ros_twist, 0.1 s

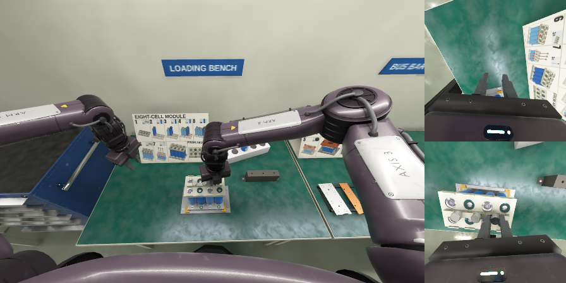R 404 10 178, 0 0 -100, 26 -97 0, 19. L 447 358 226, 0 0 -100, 96 -27 0, 31. Base. Camera 135 7 750, 66 3 -75, 5 -100 0

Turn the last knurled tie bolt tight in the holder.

right_twist: {linear: {x: 0.000, y: 0.000, z: 0.000}, angular: {x: 0.00, y: 0.00, z: -1.97}}
right_gripper: {position: 0.000}
left_twist: {linear: {x: 0.000, y: 0.000, z: 0.000}, angular: {x: 0.00, y: 0.00, z: 0.00}}
left_gripper: {position: 0.031}
cmd_vel: {linear: {x: 0.000, y: 0.000}, angular: {z: 0.00}}
